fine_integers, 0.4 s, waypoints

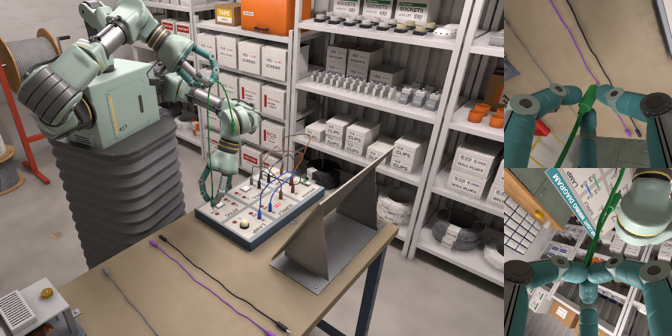R 481 -59 546, 70 31 -65, -46 89 -6, 0, tips 0 -9 134, 7 4 133, -6 4 134. L 472 -86 202, -11 -43 -90, 22 87 -44, 17, tips 0 18 146, 13 -8 145, -14 -8 146. Base. Camera 1012 -833 841, -41 76 -50, 88 47 -1
48098,-5856,54587,-5706,22059,1776,0,0,-902,13365,659,369,13349,-573,390,13419,47240,-8620,20207,-3663,-29865,6902,1686,0,1756,14607,1330,-783,14534,-1413,-811,14561,0,0,0

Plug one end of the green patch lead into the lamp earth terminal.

48109,-5868,54606,-5711,22059,1772,0,0,-196,12884,-136,-67,12686,403,-221,12664,47235,-8635,20197,-3655,-29867,6889,2102,0,1865,14608,1561,-888,14652,-1619,-915,14655,14,-3,-4
